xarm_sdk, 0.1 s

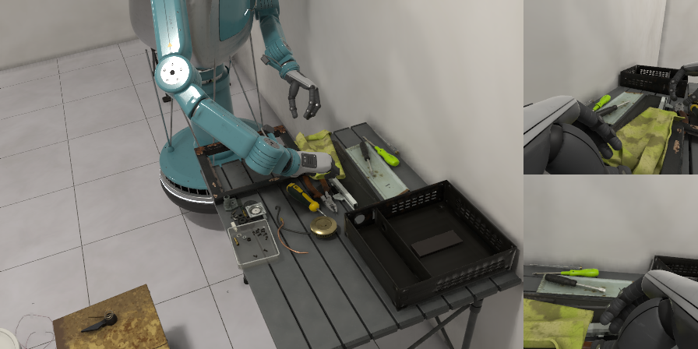R 548 -348 61, -12 54 -84, 94 33 9, 19, tips 15 30 124, 21 64 125, 4 64 125. L 403 -116 69, 12 -70 -71, -99 -5 -12, 20, tips 15 -29 124, 21 -64 125, 4 -64 125. Camera 946 -1327 906, -39 68 -62, 90 43 -10
right.set_servo_cartesian([548.3, -347.7, 60.6, 174.2, -32.9, 112.8])
right.set_gripper_position(172)
right.move_thumb(15.0, 29.8, 124.0)
right.move_index(21.0, 64.2, 125.0)
right.move_middle(4.0, 64.3, 125.1)
left.set_servo_cartesian([402.6, -115.8, 68.8, -170.3, -44.3, -93.9])
left.set_gripper_position(179)
left.move_thumb(15.5, -29.1, 124.1)
left.move_index(21.3, -64.2, 125.4)
left.move_middle(4.4, -64.4, 125.1)

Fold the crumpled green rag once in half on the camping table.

right.set_servo_cartesian([548.3, -347.7, 60.2, 173.9, -32.9, 112.6])
right.set_gripper_position(175)
right.move_thumb(15.1, 29.5, 124.1)
right.move_index(20.9, 64.5, 124.8)
right.move_middle(4.0, 64.5, 125.2)
left.set_servo_cartesian([403.4, -116.3, 69.0, -170.2, -44.2, -93.7])
left.move_index(21.4, -64.7, 125.5)
left.move_middle(4.4, -64.9, 125.0)
